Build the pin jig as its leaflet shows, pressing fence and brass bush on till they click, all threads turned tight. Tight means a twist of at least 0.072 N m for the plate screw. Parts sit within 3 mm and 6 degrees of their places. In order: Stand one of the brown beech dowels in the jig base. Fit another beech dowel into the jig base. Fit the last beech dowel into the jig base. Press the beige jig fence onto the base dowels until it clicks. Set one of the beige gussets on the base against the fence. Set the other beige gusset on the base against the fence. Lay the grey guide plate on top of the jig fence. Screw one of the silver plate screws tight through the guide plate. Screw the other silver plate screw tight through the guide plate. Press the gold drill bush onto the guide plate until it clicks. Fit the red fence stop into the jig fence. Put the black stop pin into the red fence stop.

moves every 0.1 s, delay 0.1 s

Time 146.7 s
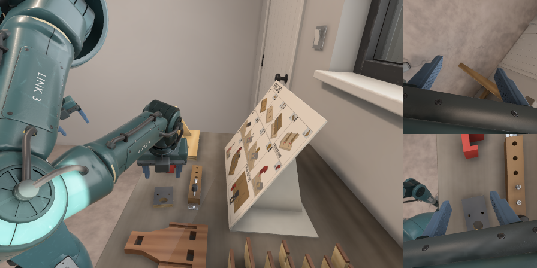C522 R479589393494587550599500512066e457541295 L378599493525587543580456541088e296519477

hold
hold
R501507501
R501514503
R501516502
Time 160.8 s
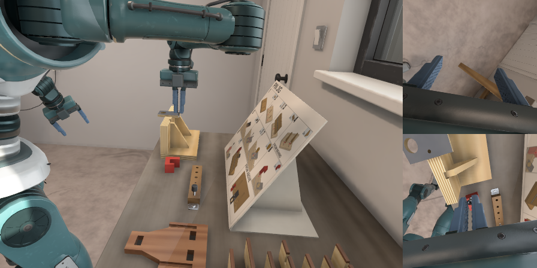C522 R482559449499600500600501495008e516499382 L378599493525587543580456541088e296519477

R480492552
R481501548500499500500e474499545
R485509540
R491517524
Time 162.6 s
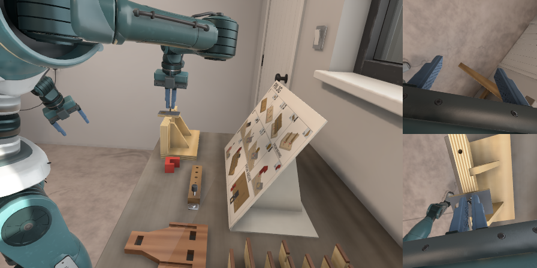C522 R474567473495599514600506497008e508505397 L378599493525587543580456541088e296519477

R500502500
hold
hold
R500502500
R500504500
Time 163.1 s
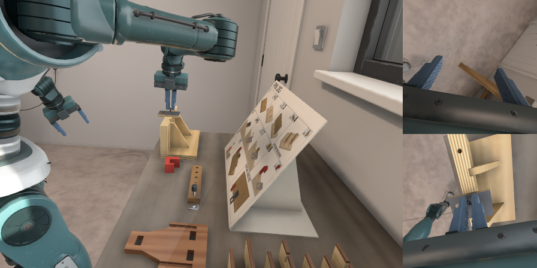C522 R474568473495599514600506497008e508506397 L378599493525587543580456541088e296519477

R500506500
R499506500
hold
hold
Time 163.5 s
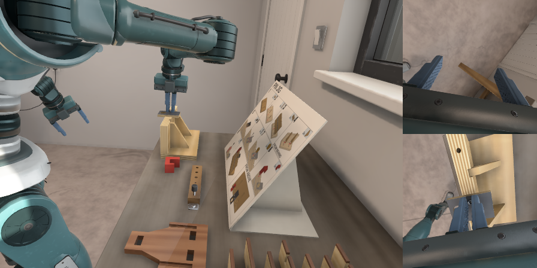C522 R474570473495599514600506497008e508507397 L378599493525587543580456541088e296519477

R500501500500500500510
R500501500500500500507
hold
hold
hold
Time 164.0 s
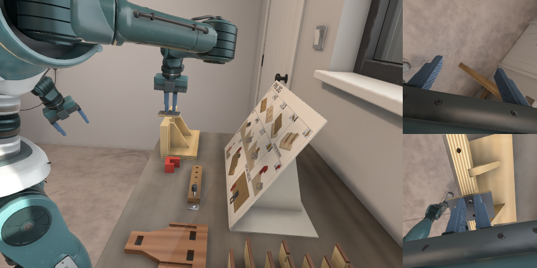C522 R474570473495599514600506497015e508507397 L378599493525587543580456541088e296519477

R500501500496500499500
R500500499492500497500
R500500499491500496500
R500499500492500496500
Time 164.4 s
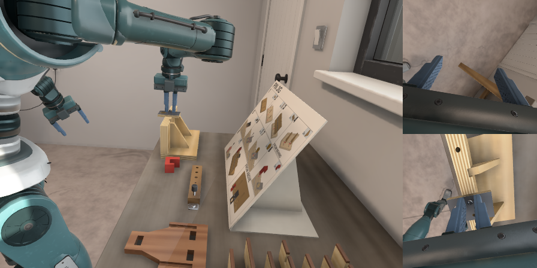C522 R474570473498600506600503497015e505506402 L378600493525587543580456541088e296519477

hold
hold
R500500500499500500500
R500500500500500500485
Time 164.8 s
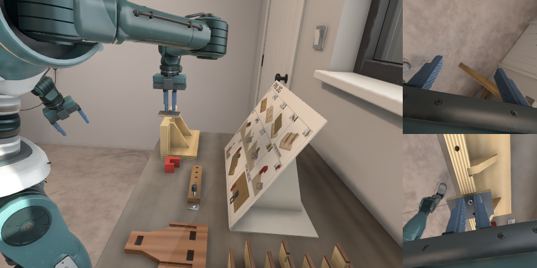C522 R474570473500600500600500497015e504505404 L378599493525587543580456541088e296519477

hold
R500500500500500500500
R500500500
R500500500500512500500e500497501
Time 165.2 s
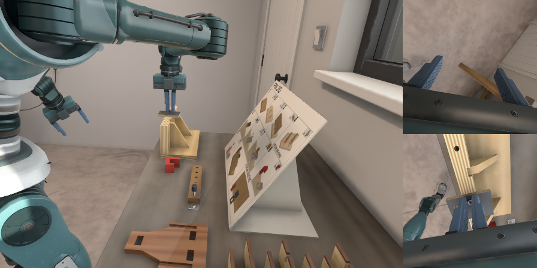C522 R474570473500600500600500497008e504505404 L378599493525587543580456541088e296519477

R500500500500534500500
R500500500500549500500
R500500500500553500500
R500500500501554500500e501500499
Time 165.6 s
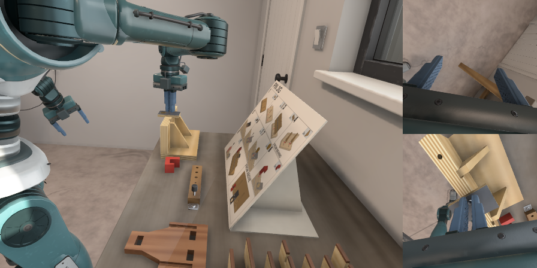C522 R474570473500600500589500455008e504505404 L378599493525587543580456541088e296519477

R500500500501554499500
R500500500500554500500
R500500500500554500500
R500500500500555500500e500502499
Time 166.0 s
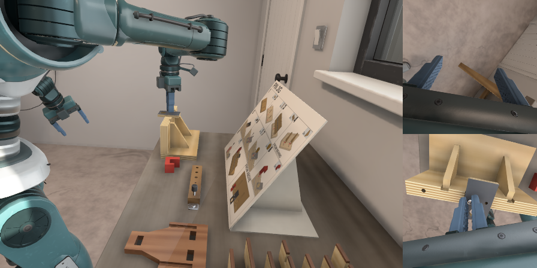C522 R474570473500600500529500404008e504506404 L378599493525587543580456541088e296519477

R500500500500555500500
R500500500500554500500
R500500500500554499500e500500500
R500500500501554499500
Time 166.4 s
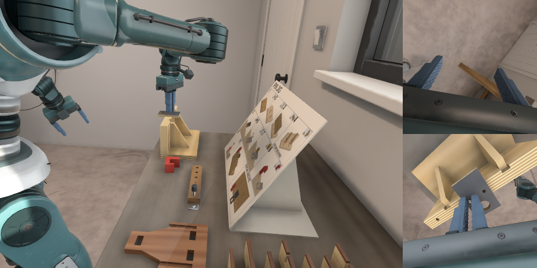C522 R474570473499600500449500414008e504508404 L378599493525587543580456541088e296519477

R500500500501554499500
R500500500501555500500
R500500500500555500500e500502499
R500500500500554500500
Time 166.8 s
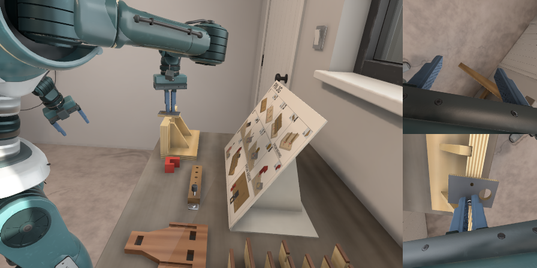C522 R474570473500600500402500478008e504509404 L378599493525587543580456541088e296519477

R500500500500554500500
R500500500501554500500e500501500
R500500500501554500500
R500500500501554500500
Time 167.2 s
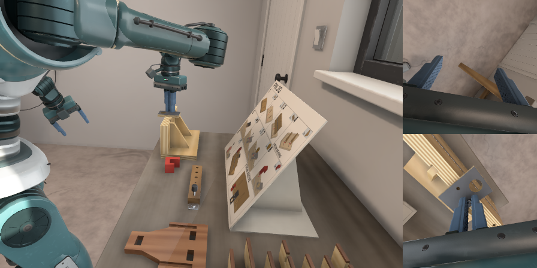C522 R474570473500600500423500564008e503510403 L378599493525587543580456541088e296519477

R500500500500555500500
R500500500500555500500
R500500500500554500500e499502501
R500500500501554499500
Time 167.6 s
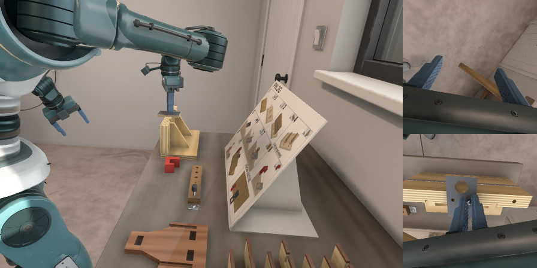C522 R474570473500600500485500599008e503512403 L378599493525587543580456541088e296519477

R500500500501554499500
R500500500500542500500
R500500500500521500500
hold
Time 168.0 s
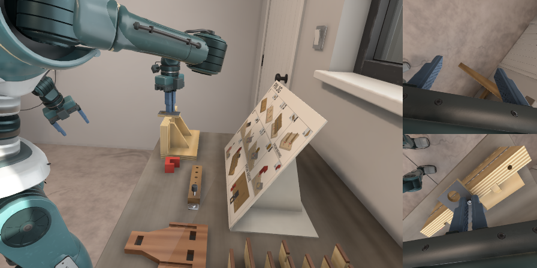C522 R474570473500600500559500581008e503514403 L378599493525587543580456541088e296519477

hold
R500500500500499500510
R500500500500499500507
R500500500500500500500
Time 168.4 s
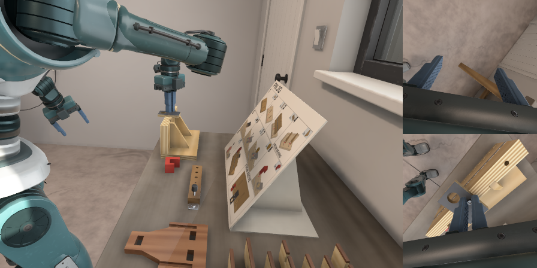C522 R474570473500600500560500580012e503514403 L378599493525587543580456541088e296519477

hold
R500500500500496500500
R500500500500477500500
R500500500500457500500e502493500
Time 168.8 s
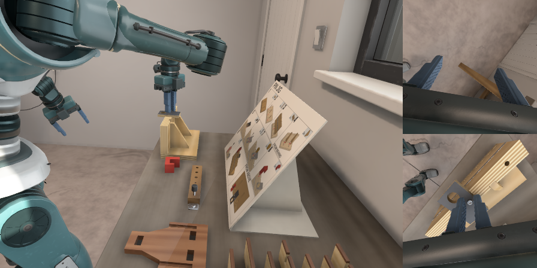C522 R474570473500600500558500582015e503514403 L378599493525587543580456541088e296519477

R500500500500448500500
R500499500499446501500
R500500500499446501500
R500500500500445500500e501493501
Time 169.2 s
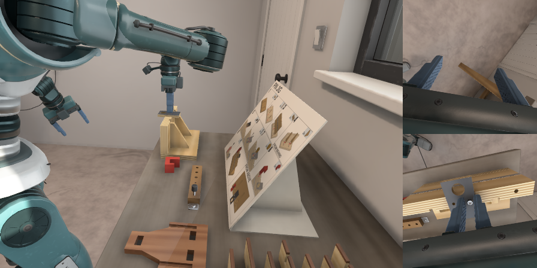C522 R474570473500600500480500598015e503512403 L378599493525587543580456541088e296519477

R500500500500445500500
R500500500499446500500
R500500500499446500500
R500500500500445500500
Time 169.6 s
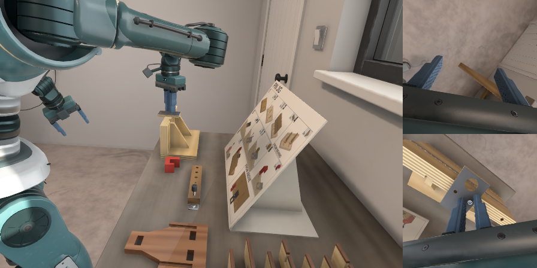C522 R474570473500600500415500552015e503510404 L378599493525587543580456541088e296519477

R500500500500445500500e501494500
R500500500500446500500
R500499500499446500500
R500500500499446500500
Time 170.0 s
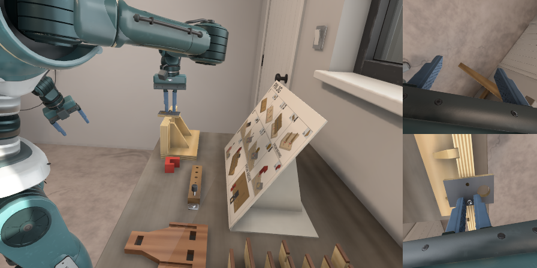C522 R474570473500600501401500483015e504508404 L378599493525587543580456541088e296519477

R500500500499445500500e500496501
R500500500500445500500
R500500500500446501500
R500500500499446500500e499496502
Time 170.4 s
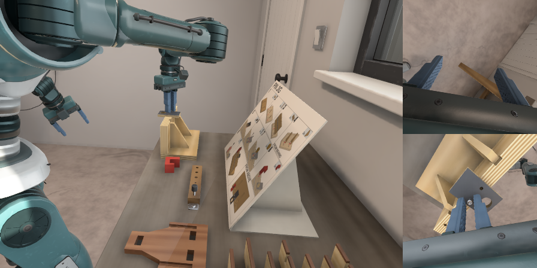C522 R474570473500600500446500416015e504507404 L378600493525587543580456541088e296519477

R500500500499446500500
R500500500500445500500
R500501499500446500500
R500500500500446500500e500496501
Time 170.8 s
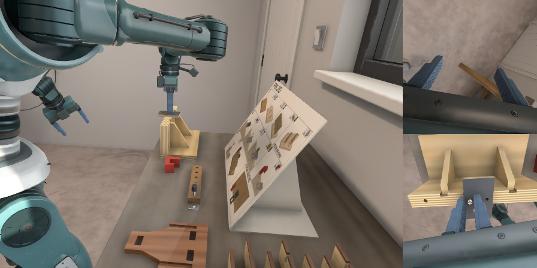C522 R474570473500600500534500406015e504506404 L378599493525587543580456541088e296519477

R500500500499445500500
R500499500499445500500
R500500500500446501500
R500500500500450501500e500496501
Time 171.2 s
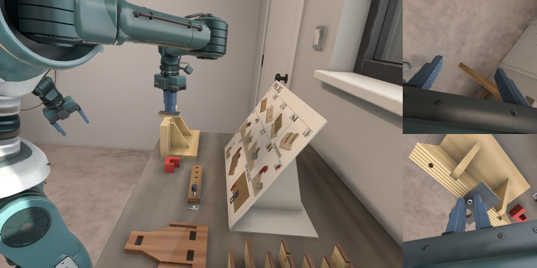C522 R474570472500600500588499452015e504505404 L378599493525587543580456541088e296519477

R500500500500468500500
hold
hold
hold
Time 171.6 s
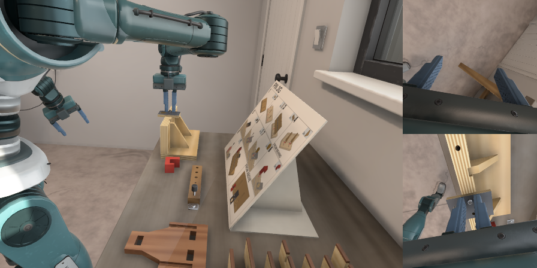C522 R474570473500600500600500498015e504504404 L378599493525587543580456541088e296519477

R500500500500500500485
hold
hold
hold
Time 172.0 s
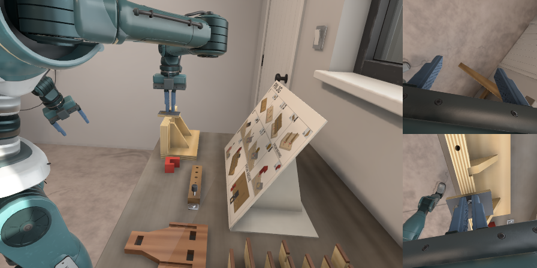C522 R474570473500600500600500498008e504504404 L378599493525587543580456541088e296519477

R500500500500512500500
R500500500500534500500
R500500500500549500500
R500500500500554500500e500501500
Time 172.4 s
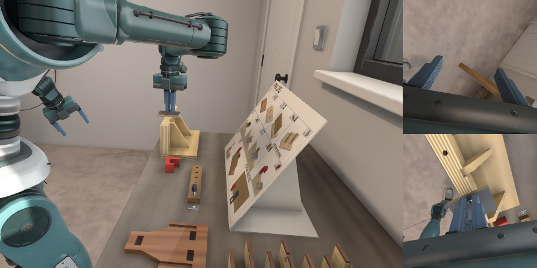C522 R474570473500600500594500466008e504505404 L378599493525587543580456541088e296519477

R500500500500555500500
R500500500500554499500
R500500500501554499500
R500500500501554500500e501499499
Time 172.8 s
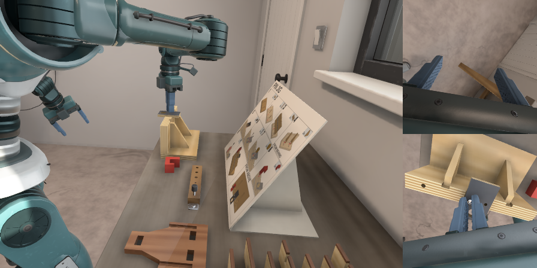C522 R474570473500600500530500404008e504506404 L378599493525587543580456541088e296519477

R500500499500554500500
R500500499500555500500
R500500499500555500500
R500500499500554500500
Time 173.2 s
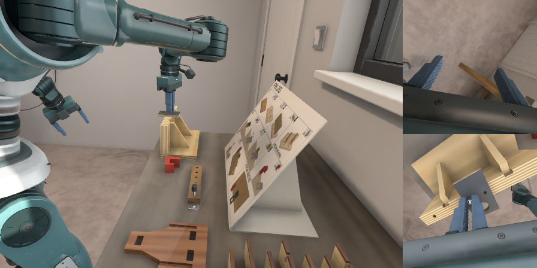C522 R474570473500600500459500409008e504507404 L378599493525587543580456541088e296519477

R500500499500554500500e500501500
R500500499500554500500
R500500499500554500500
R500500499500554499500
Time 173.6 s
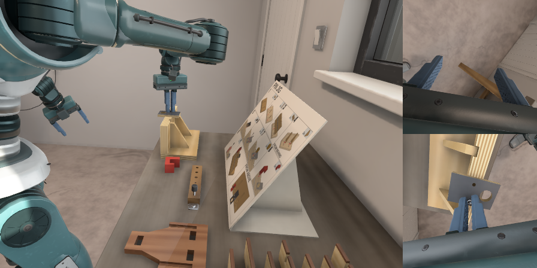C522 R474570473499600500403500477008e504509403 L378600493525587543580456541088e296519477

R500500499500555499500e500502499
R500500499500555500500
R500500499500554500500
R500500499500554500500e500503499
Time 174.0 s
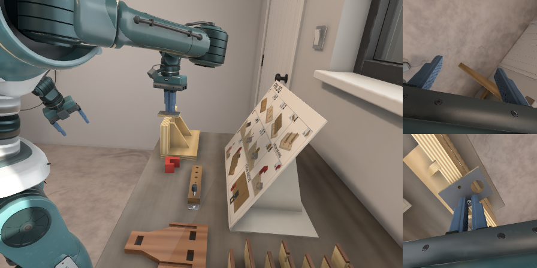C522 R474570473500600500412500547008e504510403 L378599493525587543580456541088e296519477

R500500499500554500500
R499500500500554500500
R499500500501555500500e500504499
R499500500501555499500
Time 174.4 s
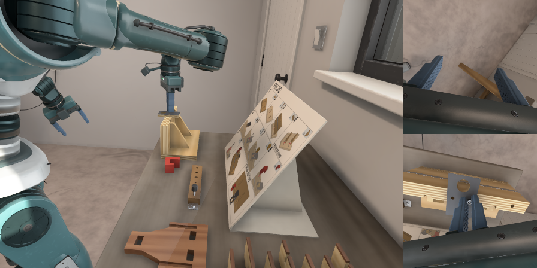C522 R474570473500600500473500596008e503512403 L378599493525587543580456541088e296519477

R500500500500554500500
R500500500500554500500e499503500
R499500500500542500500
R499500500500521500500
